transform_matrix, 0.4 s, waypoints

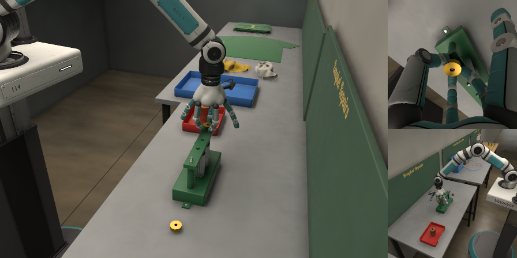R 594 282 157, 0 0 -100, 17 -99 0, 27, tips 0 -22 146, 91 -30 145, 13 18 146, -13 17 147, -92 -30 144. Base. Camera 909 -592 676, -33 80 -50, 92 40 3
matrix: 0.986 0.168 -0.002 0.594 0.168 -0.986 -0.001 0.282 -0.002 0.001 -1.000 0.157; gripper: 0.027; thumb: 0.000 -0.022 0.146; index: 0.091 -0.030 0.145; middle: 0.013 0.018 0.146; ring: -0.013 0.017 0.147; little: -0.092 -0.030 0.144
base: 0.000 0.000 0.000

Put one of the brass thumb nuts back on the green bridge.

matrix: 0.812 0.583 -0.004 0.595 0.583 -0.812 -0.005 0.283 -0.007 0.002 -1.000 0.156; gripper: 0.031; thumb: 0.000 -0.025 0.146; index: 0.090 -0.030 0.145; middle: 0.015 0.020 0.146; ring: -0.014 0.019 0.147
